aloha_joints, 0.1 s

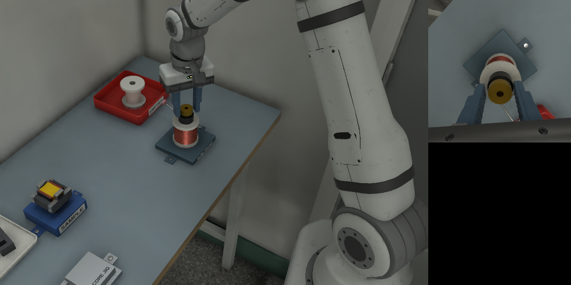R joints 35 31 105 0 45 -167, 489 -297 116, -1 0 -100, 73 68 -1, 36. Torso joints 484. Base. Camera 188 480 821, 20 -69 -70, -94 -33 5
[0.604, 0.539, 1.830, -0.007, 0.782, -2.921, 0.33, 0.484, 0.000, 0.000, 0.000]

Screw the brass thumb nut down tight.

[0.604, 0.539, 1.830, -0.007, 0.782, -2.920, 0.00, 0.484, 0.000, 0.000, 0.000]
